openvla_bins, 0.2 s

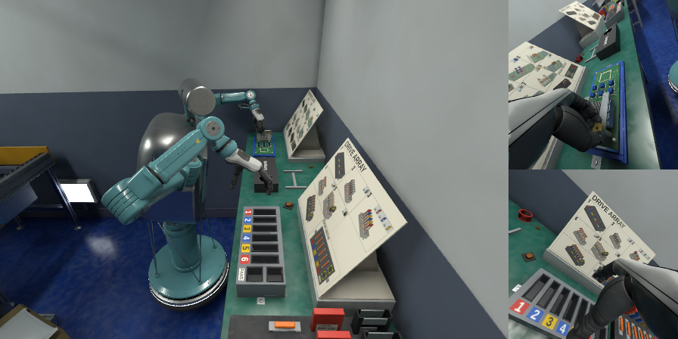R -12 57 799, 3 86 51, 98 7 -18, 96, tips 15 -12 123, 21 106 124, 4 106 125. L 29 -254 1657, 2 86 51, -60 -40 69, 15, tips 16 -31 124, 24 -61 125, 7 -61 125. Base. Camera 701, -3 -86 -52

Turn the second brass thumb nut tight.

128 128 128 128 128 128 255 128 128 128 128 128 128 128 128 128 128 127 128 128 65 91 42 129 133 129 128 126 129 128 126 129 128 128 128
